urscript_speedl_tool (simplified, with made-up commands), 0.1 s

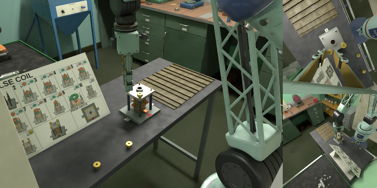R -58 534 889, 0 100 0, 19 0 -98, 37. Base. Camera 693, 0 55 83, 100 0 0

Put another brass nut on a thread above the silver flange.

speedl(in_tool([-0.011, 0.067, -0.029, 0.01, 0.00, -0.75]), a=5)
rq_move(196)
set_base([0.000, 0.000, 0.00])
